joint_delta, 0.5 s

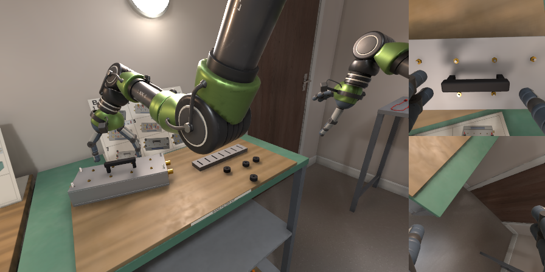R joints 5 -24 139 16 -108 25, 394 -221 186, 67 -7 -74, 62 -48 62, 126, tips 0 -75 146, 12 74 147, -12 74 147. L joints 22 18 87 -32 -83 -126, 552 469 127, -2 -1 -100, 21 98 -2, 109, tips 0 61 145, 12 -68 146, -12 -62 148. Torso joints 783. Base. Camera -70 411 404, 86 -34 -38, -39 -92 -6

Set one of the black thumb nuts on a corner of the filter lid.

Ri500500500m500500500 L490488522497491506490t500494501i500514500m500507499 B500500500
